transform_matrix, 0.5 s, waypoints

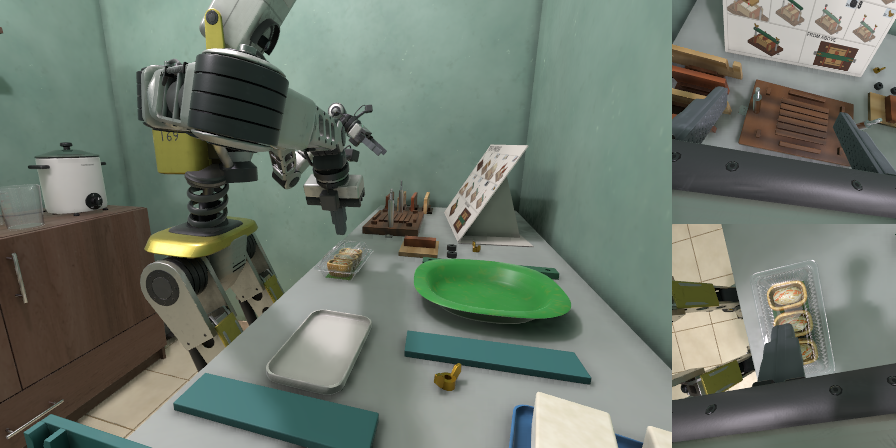R 292 -35 98, 3 42 -91, 100 -7 0, 0. L 314 501 248, 76 -4 -65, -4 -100 1, 110. Base. Camera 454 -725 275, -24 94 -23, 97 24 -1
right matrix: 0.068 0.997 0.028 0.292 0.904 -0.073 0.421 -0.035 0.422 -0.003 -0.907 0.098; gripper: 0.000
left matrix: 0.649 -0.041 0.759 0.314 -0.018 -0.999 -0.039 0.501 0.760 0.012 -0.650 0.248; gripper: 0.110
base: 0.000 0.000 0.000

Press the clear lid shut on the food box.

right matrix: 0.068 0.997 0.031 0.343 0.904 -0.075 0.421 -0.098 0.422 -0.001 -0.907 0.165; gripper: 0.054
left matrix: 0.649 -0.041 0.760 0.314 -0.018 -0.999 -0.039 0.501 0.760 0.012 -0.649 0.248
